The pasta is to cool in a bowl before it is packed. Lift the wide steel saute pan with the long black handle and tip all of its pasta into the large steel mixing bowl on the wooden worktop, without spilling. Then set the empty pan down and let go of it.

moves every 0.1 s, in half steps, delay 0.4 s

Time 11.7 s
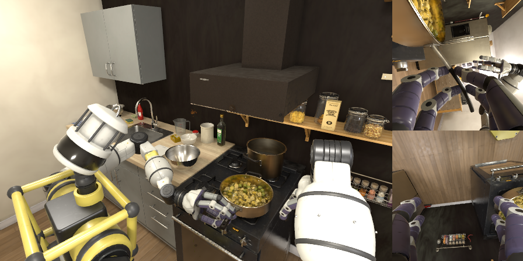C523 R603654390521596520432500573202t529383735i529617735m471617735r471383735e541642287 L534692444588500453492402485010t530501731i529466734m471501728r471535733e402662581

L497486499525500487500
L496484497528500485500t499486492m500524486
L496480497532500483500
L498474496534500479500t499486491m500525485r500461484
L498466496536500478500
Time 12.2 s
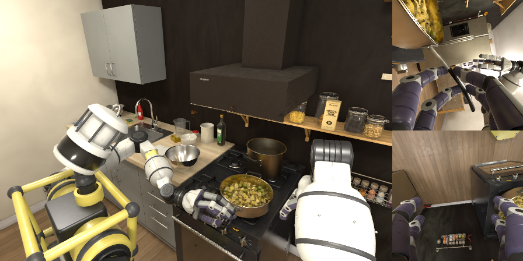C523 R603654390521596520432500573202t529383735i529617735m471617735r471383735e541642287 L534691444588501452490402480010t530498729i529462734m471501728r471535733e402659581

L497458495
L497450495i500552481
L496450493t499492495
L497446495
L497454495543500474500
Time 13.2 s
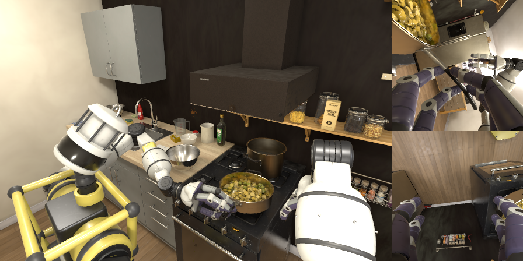C523 R603654390521596520432500573202t529383735i529617735m471617735r471383735e541642287 L533678442588501452488404474013t530491726i529452736m471501729r471537734e400644579

Le499456482
L499490498540500476500e499454482
L497492499541500475500e499452482
L497490499540500476500e499452482
L499492498540500476500e500450479
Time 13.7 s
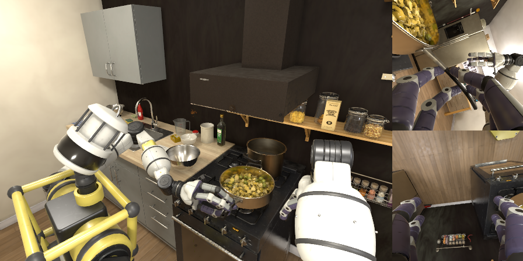C523 R603654390521596520432500573202t529383735i529617735m471617735r471383735e541642287 L533676441588501453484407468013t530491726i529452736m471501729r471537734e400642578

Le500450479
Le500450479
Le500450479
L497490499537500480500e498450480
hold
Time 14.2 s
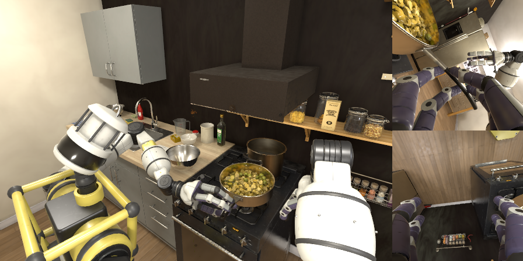C523 R603654390521596520432500573202t529383735i529617735m471617735r471383735e541642287 L533676442588500453481409464013t530491726i529452736m471501729r471537734e400643578

hold
L497488499
L496482502534498479500
L494472506532496478500
L492462507530494479500
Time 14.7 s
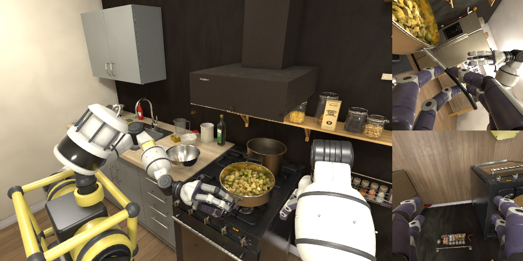C523 R603654390521596520432500573202t529383735i529617735m471617735r471383735e541642287 L533676442588501453481409463013t530491726i529452736m471501729r471537734e400643578

L489452508529492482500
L486442512527490483500
L483430514524488482500
L482422517523486483500
L481414519521486484500e475430486
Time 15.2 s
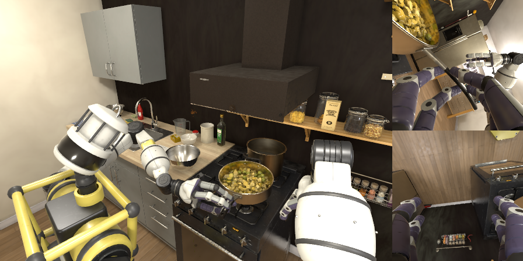C523 R603654390521596520432500573202t529383735i529617735m471617735r471383735e541642287 L532672443589500455482408465013t530491726i529452736m471501729r471537734e399641579

L477410521521484484500e468422488
L475410529519484485500e460412485
L472412536517484486500e450410488
R497498499 L467422545517486486500e443418495
L466430550517486486500e437426502
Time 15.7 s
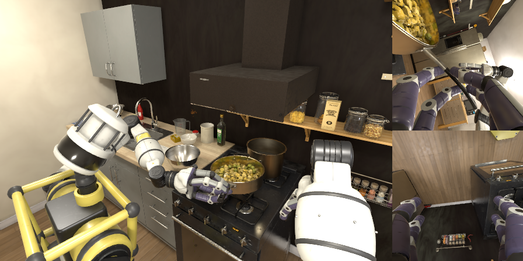C523 R603654390521596520432500573202t529383735i529617735m471617735r471383735e541642287 L528656448594498466489404473013t530491725i529452736m471501729r471537734e394631578

L463434558517486486500e431436510
L461442562518486488500e428444514
L459448567519488490500e422454519
L459454567519488490500e422458519
L459458567518488491500e421464522
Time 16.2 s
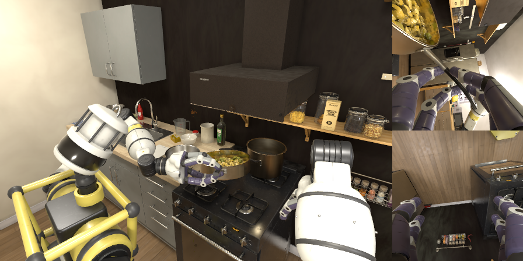C523 R603654390521596520432500573202t529383735i529617735m471617735r471383735e541642287 L520636460598496480493401488013t530491725i529452736m471501729r471537734e384620580

L458462570518488491500e419470523
L458466573519490492500e415476523
L457468576519490492500e413484524
L457470576517490493500e411488525
L457472576517490493500m500526484e411490521
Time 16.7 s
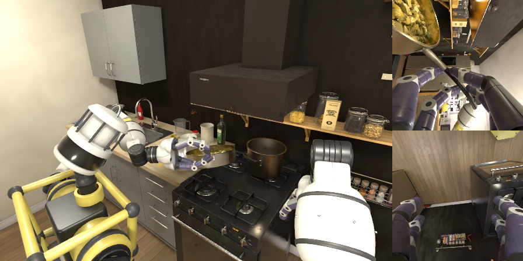C523 R603654390521596520432500573202t529383735i529617735m471617735r471383735e541642287 L509625478599493492493400501013t530490725i529452736m471500729r471537734e368616587

L457472576515490494500e410492519
L457472576515490494500e409494517
L458472575516490496500e410496514
L458472573514490497500e414502513
L458470575514490497500e412502509
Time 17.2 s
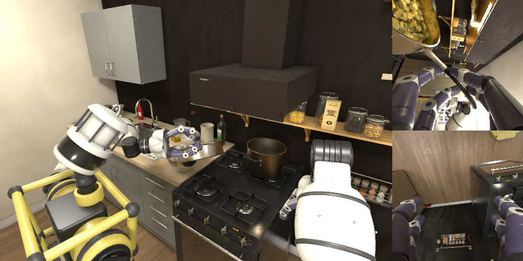C523 R603654390521596520432500573202t529383735i529617735m471617735r471383735e541642287 L497619499600491501491401513012t530490725i529452736m471500729r471537734e349618596

L458468575512492496500e413506506
L467464570509494495500e421512506
L480462563507498496500e437516505
L489464551505500497500e451514502
L492464545507502496500e460514501
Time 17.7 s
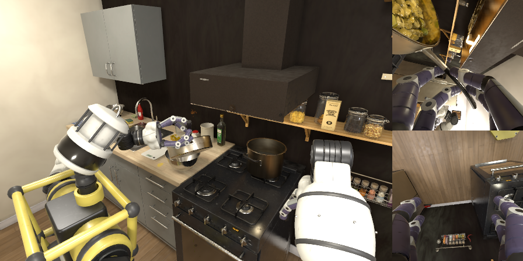C523 R603654390521596520432500573202t529383735i529617735m471617735r471383735e541642287 L486614520599491511489404525012t530490725i529452736m471500729r471537734e328622601

L491470539509502495500e468514499
L493472533505502502500e474510498
L495476525508502502500e480506497
L496480518512502501500e486500494
L496482509e492498493
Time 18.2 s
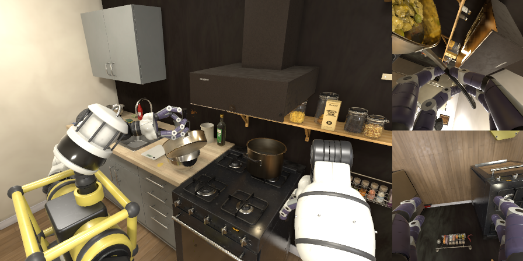C523 R603654390521596520432500573202t529383735i529617735m471617735r471383735e541642287 L481607536599491515486409540011t530490725i529453736m471500730r471537734e312627604

L497486506e496498493
L499490503515500503500e499496494
Le502492495
Le502490495
Le500488496
